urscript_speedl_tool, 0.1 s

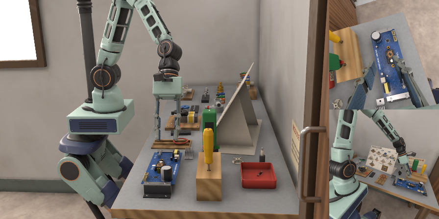R -13 419 1175, -8 88 -48, -99 -1 14, 44. Base. Camera 556, -1 28 96, 100 5 0

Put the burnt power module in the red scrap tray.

speedl(in_tool([0.047, 0.059, 0.096, 0.01, 0.06, 0.01]), a=5)
rq_move(173)
set_base([0.000, 0.000, 0.00])
